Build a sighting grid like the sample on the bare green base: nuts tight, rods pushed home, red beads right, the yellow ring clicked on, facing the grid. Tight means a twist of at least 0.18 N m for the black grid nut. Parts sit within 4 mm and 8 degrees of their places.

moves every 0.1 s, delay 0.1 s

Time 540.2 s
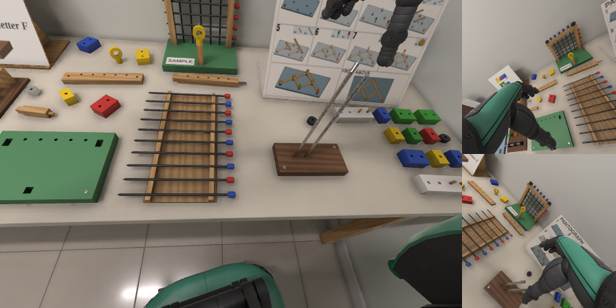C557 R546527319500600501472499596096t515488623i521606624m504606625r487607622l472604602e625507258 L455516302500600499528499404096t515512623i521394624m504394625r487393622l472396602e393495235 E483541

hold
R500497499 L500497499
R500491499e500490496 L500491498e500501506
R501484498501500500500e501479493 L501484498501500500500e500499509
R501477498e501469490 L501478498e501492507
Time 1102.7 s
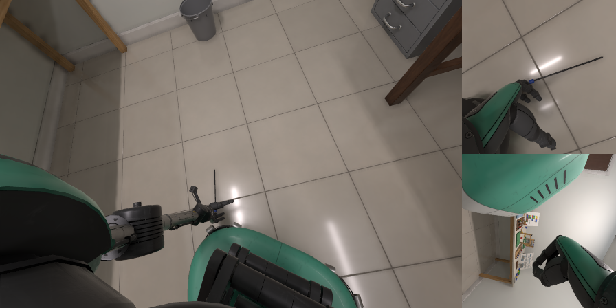C566 R522453285447550568417487446000t514538623i519549625m506544568r490541560l479540555e582510262 L447729274566569531565427522096t515512623i521420625m504355610r488406622l467413610e434595250 E526543

B509503500
B510503500
B511503500
B511504500
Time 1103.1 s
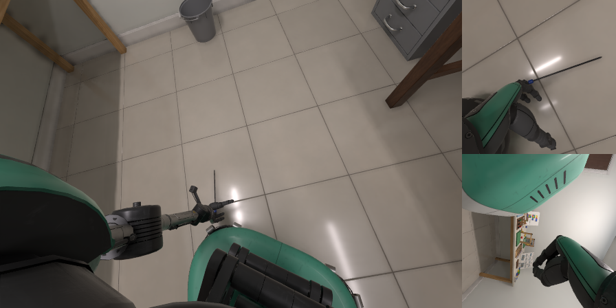C566 R522453285447550568417487446000t514538623i519549625m506544568r490541560l479540555e582510262 L447729274566569531565427522096t515512623i521420625m504355610r488406622l467413610e434595250 E526543

B511503500
B510503500
B510503500
B509504500
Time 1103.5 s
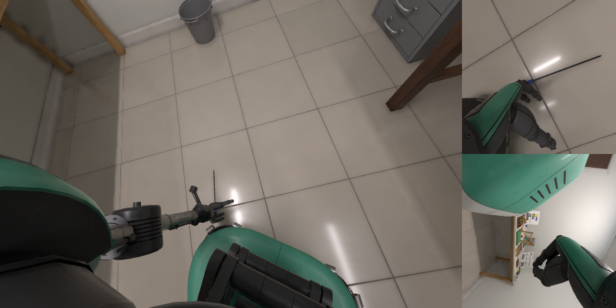C566 R522453285447550568417487446000t514538623i519549625m506544568r490541560l479540555e582510262 L448729274566568531565427522096t515512623i521420625m504355610r488406622l467413610e434595250 E526543

B509503499
B509503500
B508502500
B506502500
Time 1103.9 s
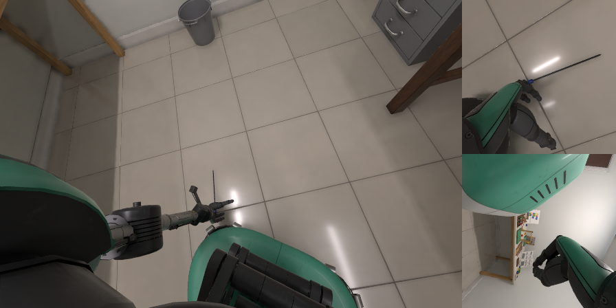C566 R522453285447550568417487446000t514538623i519549625m506544568r490541560l479540555e582510262 L448729274566568531565427522096t515512623i521420625m504355610r488406622l467413610e434595250 E526543

B505502500
B504502500
hold
B501500500
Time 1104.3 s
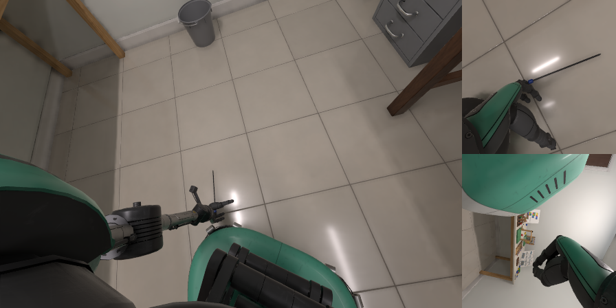C566 R522453285447550568417487446000t514538623i519549625m506544568r490541560l479540555e582510262 L448729275566568531565427522096t515512623i521420625m504355610r488406622l467413610e434595250 E526543

B501500500
B502500500
B503501500
B505502500
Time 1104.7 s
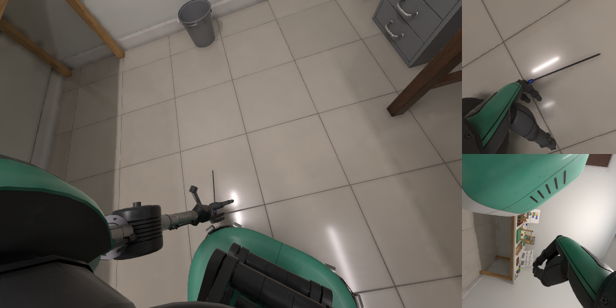C566 R522453285447550568417487446000t514538623i519549625m506544568r490541560l479540555e582510262 L447729275566568531565427522096t515512623i521420625m504355610r488406622l467413610e434595250 E526543

B506502500
Ri499502500 B508502500
B508503500
B509503500
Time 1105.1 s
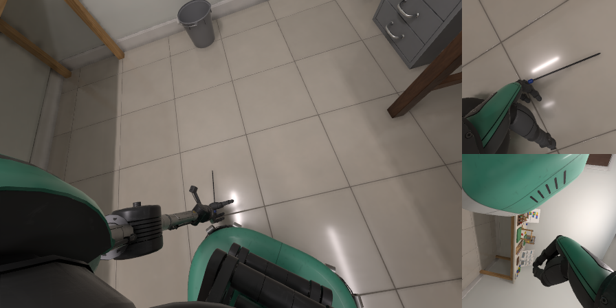C566 R522453285447550568417487446000t514538623i518549625m506544568r490541560l479540555e582510262 L448729274566568531565427522096t515512623i521420625m504355610r488406622l467413610e434595250 E526543

B510503500
Ri500502500 B511503500
Ri500502500 B510504499
Ri500502500 B510504500
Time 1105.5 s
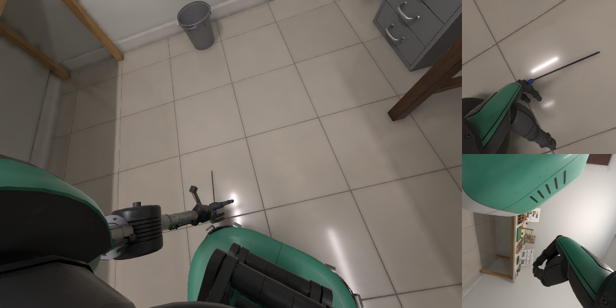C566 R522453285447550568417487446000t514538623i518549625m506544568r490541560l479540555e582510262 L447729275566568531565427522096t515512623i521420625m504355610r488406622l467413610e434595250 E526543

Ri500502500 B510503500
Ri500502500 B509503500
Ri500502500 B508502500
Ri500502500 B507502500
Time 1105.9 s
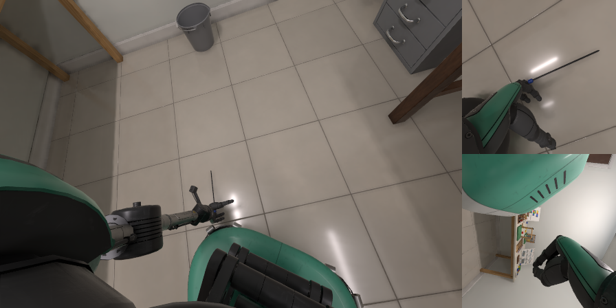C566 R522453285447550568417487446000t514538623i518549625m506544568r490541560l479540555e582510262 L447729274566569530565427522096t515512623i521420625m504355610r488406622l467413610e434595250 E526543

Ri500502500 B506502500
Ri500502500 B505502500
Ri500502500
Ri500502500 B502500500
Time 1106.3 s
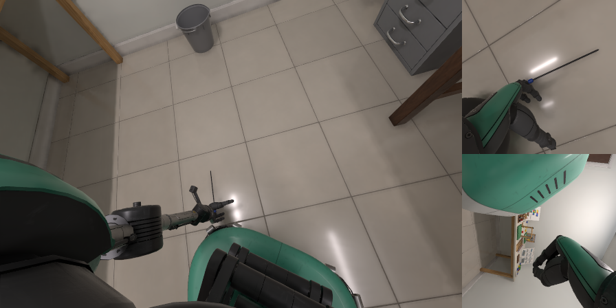C566 R522453285447550568417487446000t514538623i518549625m506544568r490541560l479540555e582510262 L447729274566569531565427522096t515512623i521420625m504355610r488406622l467413610e434595250 E526543

Ri500502500
Ri500502500 B502501500
Ri500502500 B503502500
Ri500502500 B505502500
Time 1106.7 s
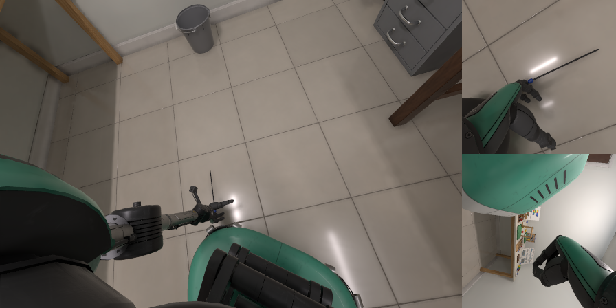C566 R522453285447550568417487446000t514538623i518549625m506544568r490541560l479540555e582510262 L447729275566569531565427522096t515512623i521420625m504355610r488406622l467413610e434595250 E526543

Ri500502500 B506502500
Ri500502500 B508502500
Ri500502500 B509503500
B510503500
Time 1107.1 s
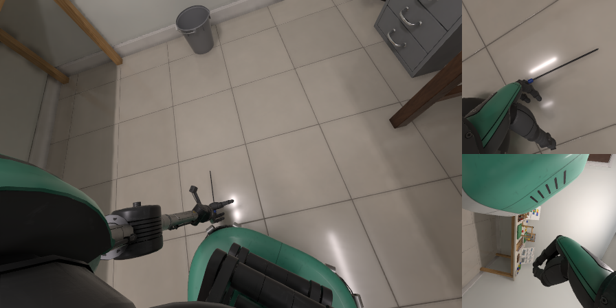C566 R522453285447550568417487446000t514538623i518549625m506544568r490541560l479540555e582510262 L447729275566568531565427522096t515512623i521420625m504355610r488406622l467413610e434595250 E526543

B510503500
B510503500
B510503500
B510504500
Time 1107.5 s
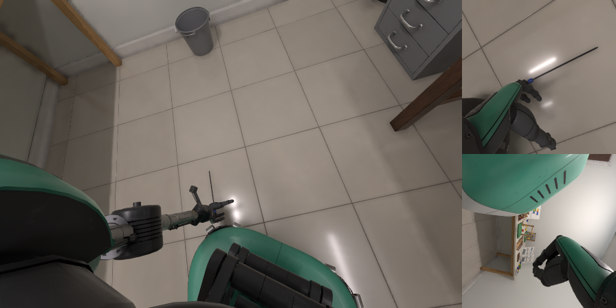C566 R522453285447550568417487446000t514538623i518549625m506544568r490541560l479540555e582510262 L447729274566569531565427522096t515512623i521420625m504355610r488406622l467413610e434595250 E526543

B510503500
B509503500
B507502500
B506502499
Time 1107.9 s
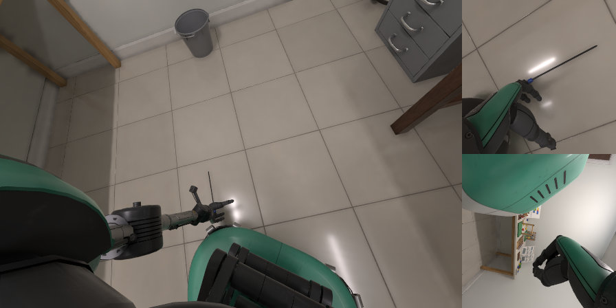C566 R522453285447550568417487446000t514538623i518549625m506544568r490541560l479540555e582510262 L448729274566568530565427522096t515512623i521420625m504355610r488406622l467413610e434595250 E526543

B505502500
hold
B502501500
hold
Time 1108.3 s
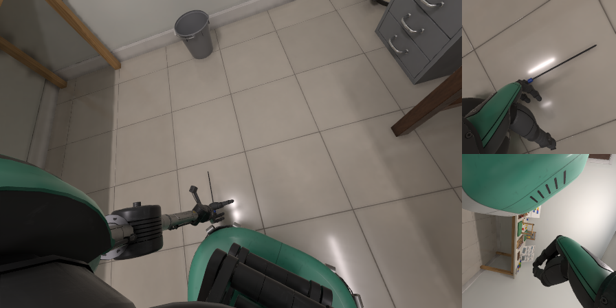C566 R522453285447550568417487446000t514538623i518549625m506544568r490541560l479540555e582510262 L447729274566569530565427522096t515512623i521420625m504355610r488406622l467413610e434595250 E526543

B503501500
B505501500
B508502500
B509503500
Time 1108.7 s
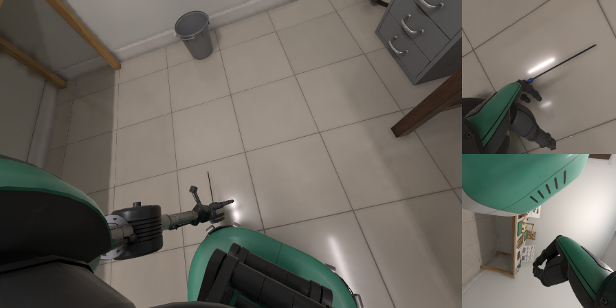C566 R522453285447550568417487446000t514538623i518549625m506544568r490541560l479540555e582510262 L448729275566568531565427522096t515512623i521420625m504355610r488406622l467413610e434595250 E526543

B509503500
B508503500
B507502500
B505502500
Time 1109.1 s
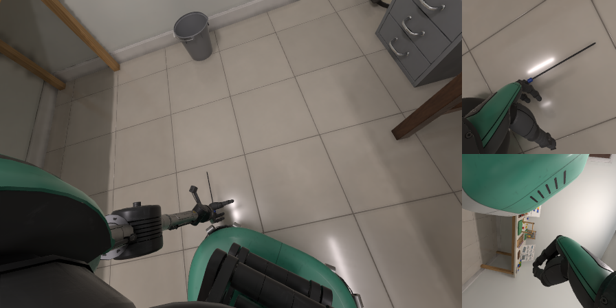C566 R522453285447550568417487446000t514538623i518549625m506544568r490541560l479540555e582510262 L448729274566568531565427522096t515512623i521420625m504355610r488406622l467413610e434595250 E526543

hold
hold
hold
hold
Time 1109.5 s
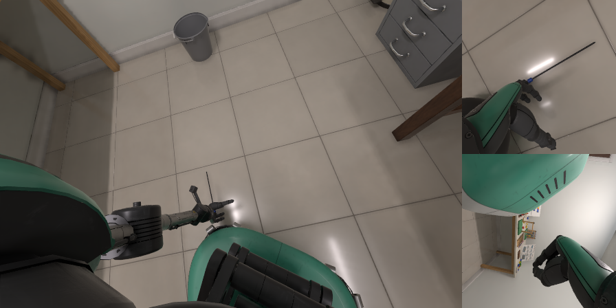C566 R522453285447550568417487446000t514538623i518549625m506544568r490541560l479540555e582510262 L447729274566568530565427522096t515512623i521420625m504355610r488406622l467413610e434595250 E526543

hold
L500500499
L500500498
L499499498
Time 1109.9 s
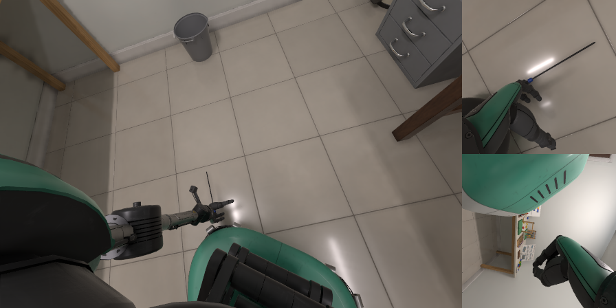C566 R522453285447550568417487446000t514538623i518549625m506544568r490541560l479540555e582510262 L447729274566569531565427522096t515512623i521420625m504355610r488406622l467413610e434595250 E526543

L498499498
L497500499
hold
hold
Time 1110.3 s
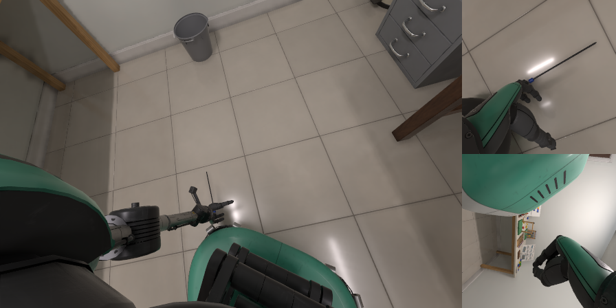C566 R522453285447550568417487446000t514538623i518549625m506544568r490541560l479540555e582510262 L447729274566569531565427522096t515512623i521420625m504355610r488406622l467413610e433595249 E526543

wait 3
B501501500
B503502499
B504504499
B505504499
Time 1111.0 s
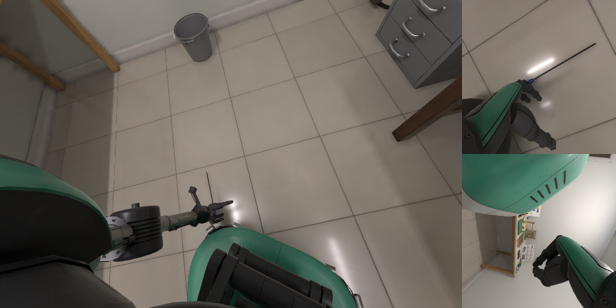C566 R522453285447550568417487446000t514538623i518549625m506544568r490541560l479540555e582510262 L447729274566569531565427522096t515512623i521420625m504355610r488406622l467413610e434595250 E526543

B506505499
L500499500 B507505498
B508506498
B508506498
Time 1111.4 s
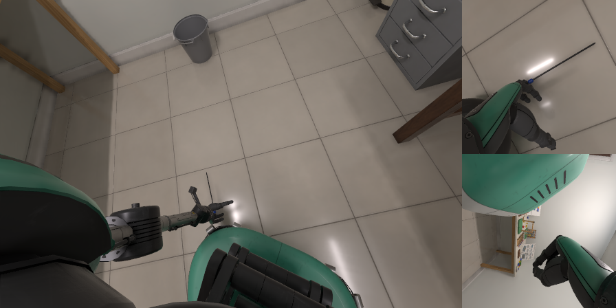C566 R522453285447550568417487446000t514538623i518549625m506544568r490541560l479540555e582510262 L447729274566569531565427522096t515512623i521420625m504355610r488406622l467413610e434595249 E526543

B508507498
B508507498
B509507498
B509507498
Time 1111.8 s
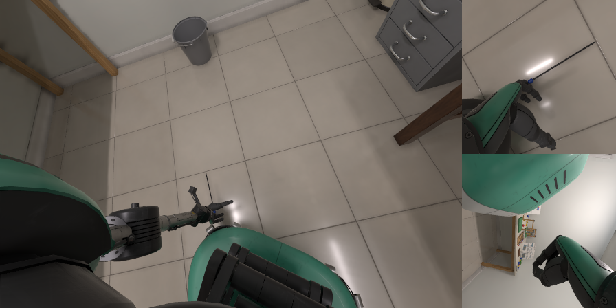C566 R522453285447550568417487446000t514538623i518549625m506544568r490541560l479540555e582510262 L447729274566568531565427522096t515512623i521420625m504355610r488406622l467413610e433595249 E526543

B508507498
B507506499
B507506499
B507505499
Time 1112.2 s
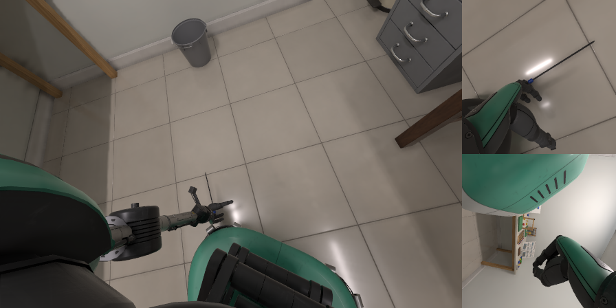C566 R522453285447550568417487446000t514538623i518549625m506544568r490541560l479540555e582510262 L447729274566569531565427522096t515512623i521420625m504355610r488406622l467413610e433595249 E526543

B506504498
B504503499
B503503499
Ri500502500 B502502500
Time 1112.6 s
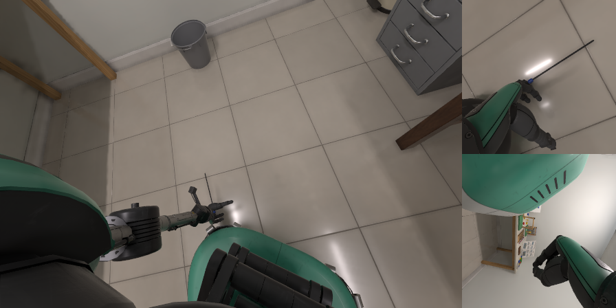C566 R522453285447550568417486446000t514538623i518549625m506544568r490541560l479540555e582510262 L447729273566569530565427522096t515512623i521420625m504355610r488406622l467413610e433595249 E526543

hold
B501501500
hold
B502502499
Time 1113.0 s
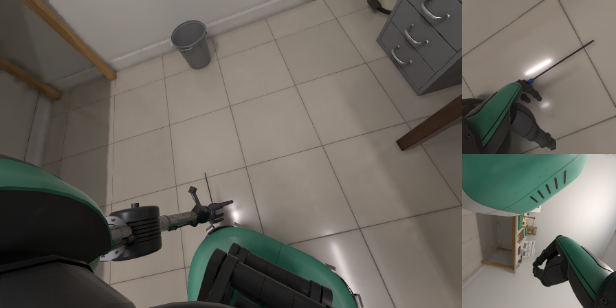C566 R522453285447550568417487446000t514538623i519549625m506544568r490541560l479540555e582510262 L447729274566568531565427522096t515512623i521420625m504355610r488406622l467413610e433595249 E526543

B503502499
B505503499
B505504499
B506505499
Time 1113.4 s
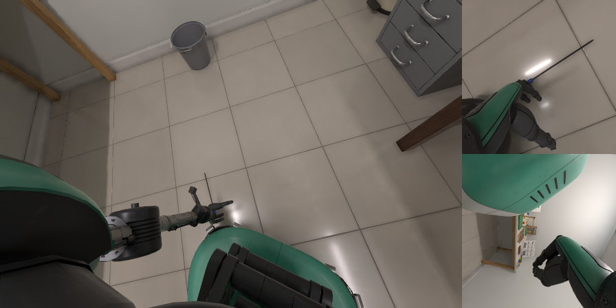C566 R522453285447550568417487446000t514538623i519549625m506544568r490541560l479540555e582510262 L447729274566568531565427522096t515512623i521420625m504355610r488406622l467413610e433595249 E526543

B506506498
B507506498
B508506498
B509506499
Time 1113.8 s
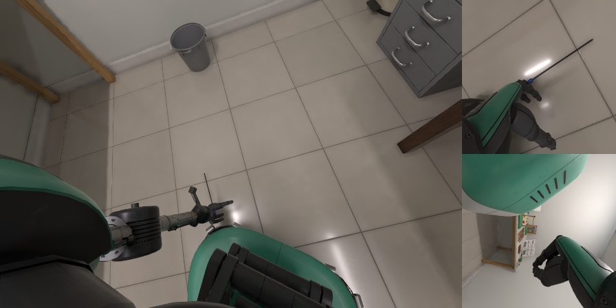C566 R522453285447550568417487446000t514538623i519549625m506544568r490541560l479540555e582510262 L447729274566568531565427522096t515512623i521420625m504355610r488406622l467413610e433595249 E526543

B509507498
Ri499502500 B508507498
B508507498
B508507498
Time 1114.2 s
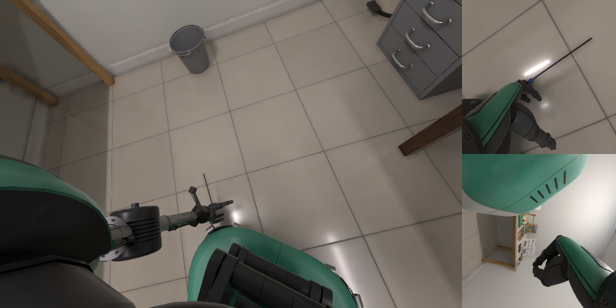C566 R522453285447550568417487446000t514538623i518549625m506544568r490541560l479540555e582510262 L447729274566569531565427522096t515512623i521420625m504355610r488406622l467413610e433595249 E526543

B509507498
B509507498
Ri500502500 B508506498
Ri500502500 B507506498
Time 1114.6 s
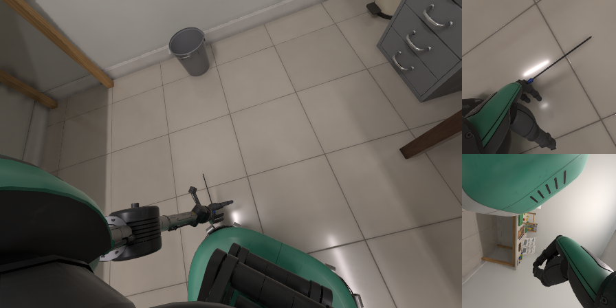C566 R522453285447550568417487446000t514538623i518549625m506544568r490541560l479540555e582510262 L447729274566568531565427522096t515512623i521420625m504355610r488406622l467413610e433595249 E526543

Ri500502500 B506505499
Ri500502500 B506505499
Ri500502500 B505504499
Ri500502500 B504503499
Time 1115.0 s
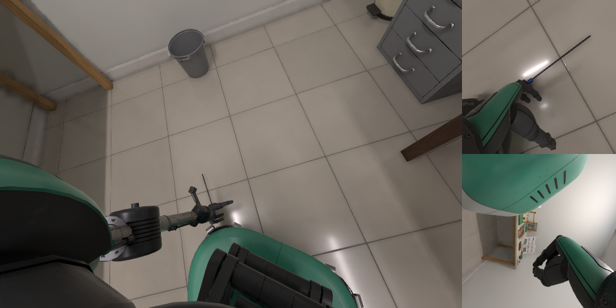C566 R522453285447550568417487446000t514538623i518549625m506544568r490541560l479540555e582510262 L447729274566568531565427522096t515512623i521420625m504355610r488406622l467413610e433595249 E526543

Ri500502500 B503502499
Ri500502500
Ri500502500 B501501500
Ri500502500
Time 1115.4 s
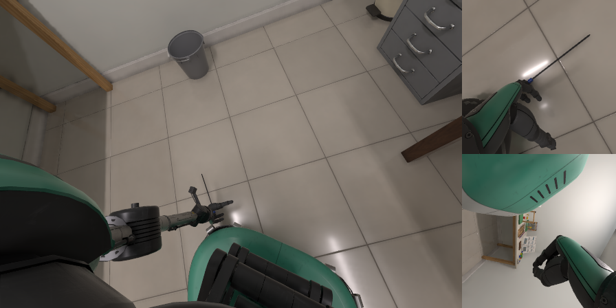C566 R522453285447550568417487446000t514538623i518549625m506544568r490541560l479540555e582510262 L447729274566568531565427522096t515512623i521420625m504355610r488406622l467413610e433595249 E526543

Ri500502500 B501502500
Ri500502500 B503502499
Ri500502500 B504503499
Ri500502500 B505504499
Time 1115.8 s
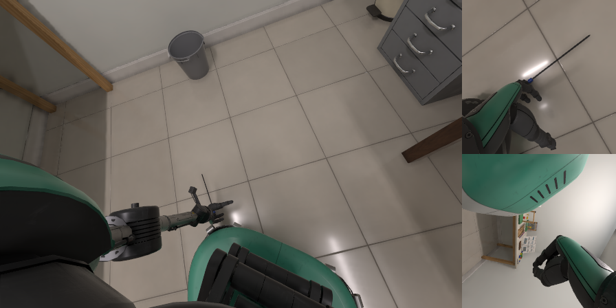C566 R522453285447550568417487446000t514538623i518549625m506544568r490541560l479540555e582510262 L447729274566568531565427522096t515512623i521420625m504355610r488406622l467413610e433595250 E526543

Ri500502500 B506505499
Ri500502500 B507506498
Ri500502500 B508506498
Ri500502500 B508507498
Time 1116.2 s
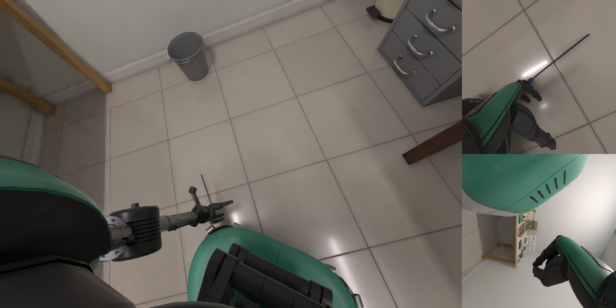C566 R522453285447550568417487446000t514538623i518549625m506544568r490541560l479540555e582510262 L447729274566568531565427522096t515512623i521420625m504355610r488406622l467413610e433595249 E526543

B509507498
B508507498
B508506498
B508506498
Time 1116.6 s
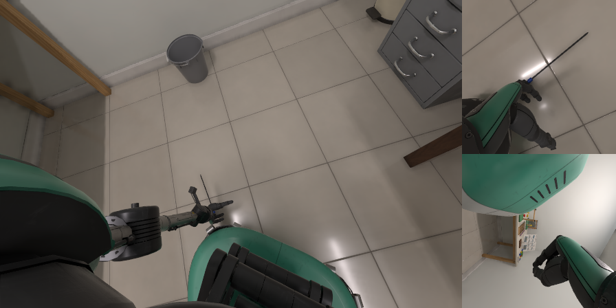C566 R522453285447550568417487446000t514538623i518549625m506544568r490541560l479540555e582510262 L447729274566568531565427522096t515512623i521420625m504355610r488406622l467413610e433595249 E526543

B508506498
B507506499
B505505499
B504503499
